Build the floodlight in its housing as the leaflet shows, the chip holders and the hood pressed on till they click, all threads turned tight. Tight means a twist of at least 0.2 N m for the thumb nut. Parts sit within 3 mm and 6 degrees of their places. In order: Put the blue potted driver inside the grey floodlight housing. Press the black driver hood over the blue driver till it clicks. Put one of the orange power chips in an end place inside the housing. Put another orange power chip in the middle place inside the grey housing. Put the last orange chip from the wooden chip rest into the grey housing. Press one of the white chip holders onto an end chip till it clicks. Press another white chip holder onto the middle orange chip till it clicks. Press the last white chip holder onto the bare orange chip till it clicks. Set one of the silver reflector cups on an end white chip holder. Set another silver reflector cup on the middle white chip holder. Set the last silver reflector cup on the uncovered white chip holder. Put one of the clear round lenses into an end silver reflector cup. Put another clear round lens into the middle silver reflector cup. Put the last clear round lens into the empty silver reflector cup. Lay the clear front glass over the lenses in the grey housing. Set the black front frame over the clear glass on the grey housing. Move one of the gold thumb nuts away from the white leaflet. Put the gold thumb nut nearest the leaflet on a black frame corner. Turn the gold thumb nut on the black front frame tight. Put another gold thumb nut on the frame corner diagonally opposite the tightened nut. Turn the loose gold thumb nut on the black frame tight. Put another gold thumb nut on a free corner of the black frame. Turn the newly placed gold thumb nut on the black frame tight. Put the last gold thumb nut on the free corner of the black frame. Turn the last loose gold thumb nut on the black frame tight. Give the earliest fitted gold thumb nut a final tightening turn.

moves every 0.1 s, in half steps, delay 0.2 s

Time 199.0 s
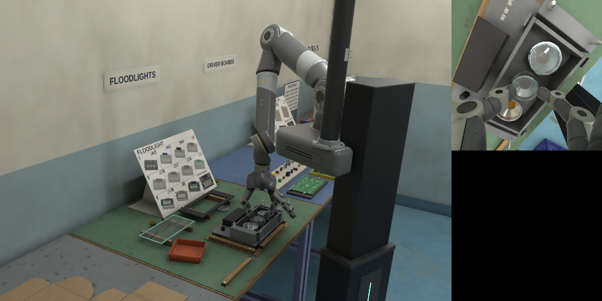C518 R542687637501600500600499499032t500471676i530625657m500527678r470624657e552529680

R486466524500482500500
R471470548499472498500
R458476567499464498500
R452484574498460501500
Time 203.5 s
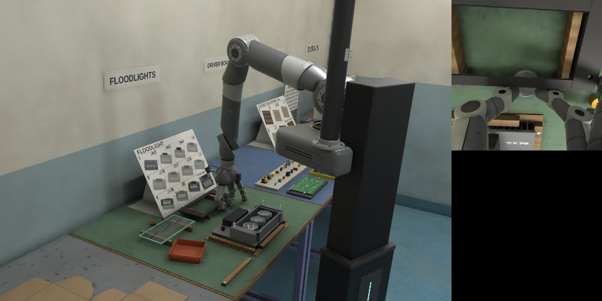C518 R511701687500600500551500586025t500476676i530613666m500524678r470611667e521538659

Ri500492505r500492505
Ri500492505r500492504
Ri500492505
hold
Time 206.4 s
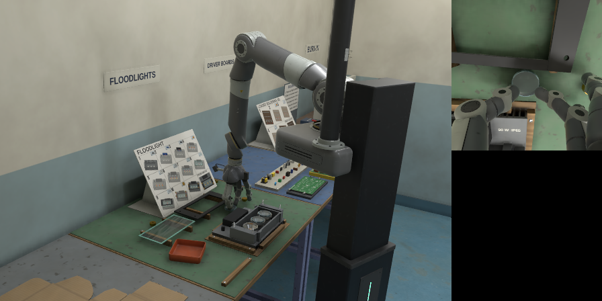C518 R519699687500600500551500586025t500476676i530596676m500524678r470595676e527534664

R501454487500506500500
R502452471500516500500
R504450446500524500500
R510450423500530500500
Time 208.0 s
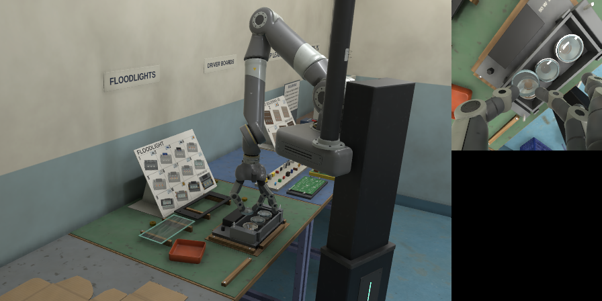C518 R532677627500600501599500512025t500476676i530596676m500524678r470595676e540517665

R507508486498508501500
hold
hold
hold
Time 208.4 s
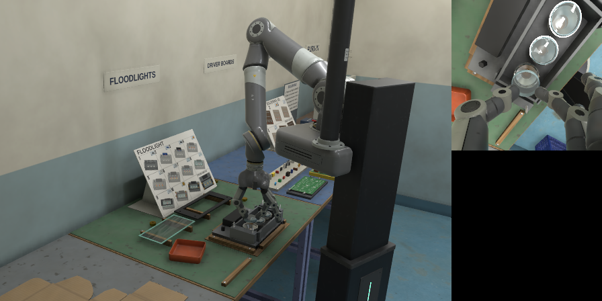C518 R534679620500600500600500499025t500476676i530596676m500524678r470595676e538524669

R498510501
R499520503499500498500
R499528503
R500528500
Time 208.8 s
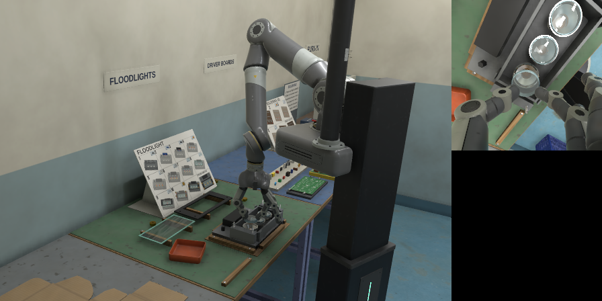C518 R534680620500600500600500499025t500476676i530596676m500524678r470595676e538526670

R500522500
R502514499
R502508499
R500502500
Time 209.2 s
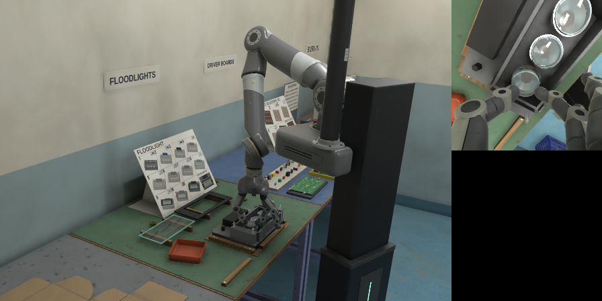C518 R534686621501600500600499499025t500476676i530596676m500524678r470595676e537532671

hold
hold
Ri500499500
Rt500508497i500506496m500485495r500508496
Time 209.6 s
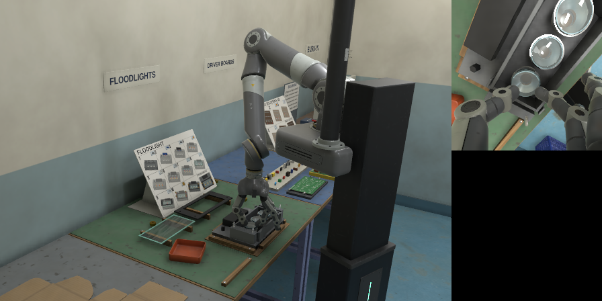C518 R534687621501600500600499499025t500476676i530596676m500524678r470595676e536533672

Rt500501499i500517490m500495498r500517491
Rt500496500i500522487m500502500r500525484
Rt500495500i500521486m500503500r500517489
Ri500515488m500504500r500514490
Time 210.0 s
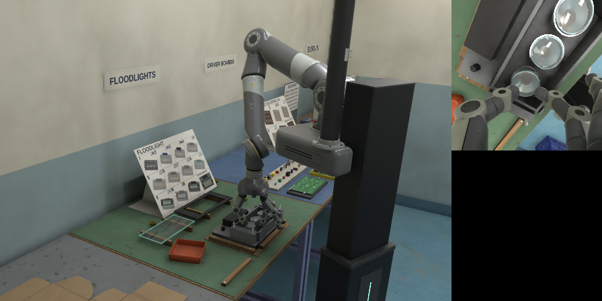C518 R534687621501600500600499499025t500475676i530605671m500523678r470605671e536533672

Rr500508494
Rt500499500i500505496m500501500r500506495
R500498500
R500490500
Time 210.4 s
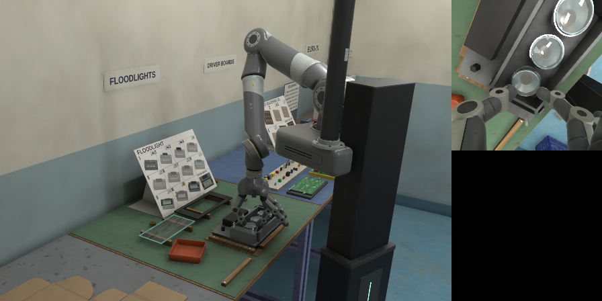C518 R534687621501600500600499499032t500471676i530623658m500527678r470623659e536533672

R500478500
R502464499e511458486
R502456499e514448483
R500470500e509464485
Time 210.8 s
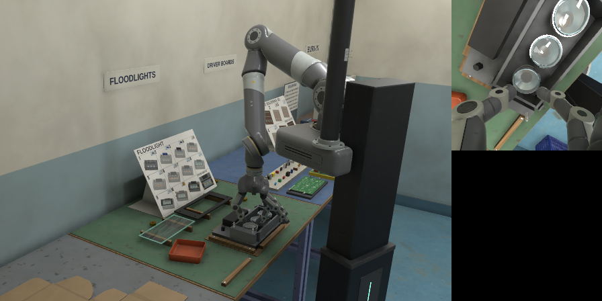C518 R534684621500600500600500499033t500471676i530625657m500527678r470624657e537530671

R500490500e502488495
Re499500498
hold
hold
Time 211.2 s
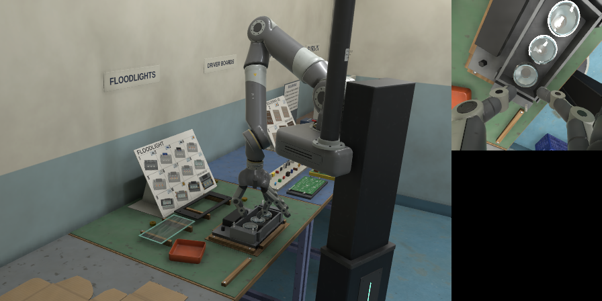C518 R534678621500600500600500499033t500471676i530625657m500527678r470625657e539523668

Rt500491503i500495504m500509503r500495504
Rt500470507i500484512m500525505r500485512
Rt500450504i500474518m500548504r500474518
Rt500445497i500471517m500550498r500471517
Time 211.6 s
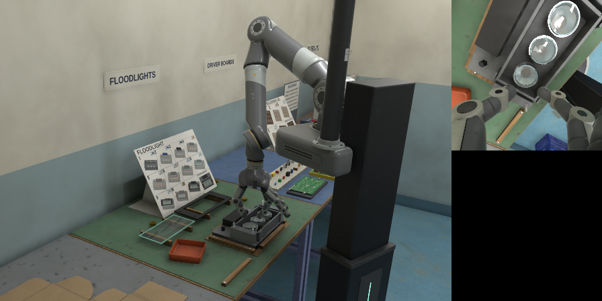C518 R534678621501600500600499499040t500468677i530623659m500531680r470622659e539523668

Rm500537496r500478512
Rt500476493m500523494
Rt500488496m500511497
Rt500494498
